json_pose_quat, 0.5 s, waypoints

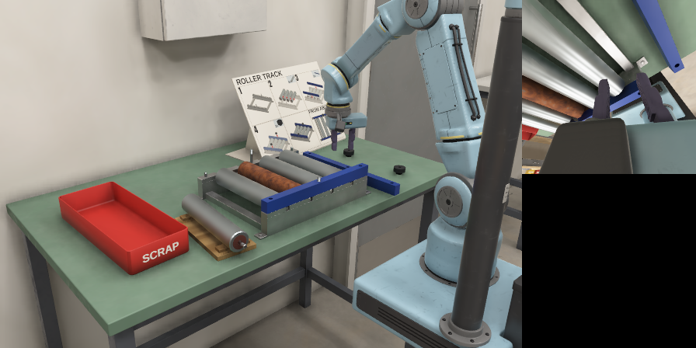R 486 -56 128, 0 -1 -100, -52 -86 1, 36. Base. Camera -399 951 589, 71 -59 -38, -64 -77 -1
{"arm": {"position": [0.486, -0.056, 0.128], "rotation": [0.006, 0.964, -0.267, 0.002], "gripper": 0.036}, "base": [0.000, 0.000, 0.000]}

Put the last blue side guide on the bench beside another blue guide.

{"arm": {"position": [0.440, 0.050, 0.126], "rotation": [0.005, 0.807, -0.591, 0.004]}}
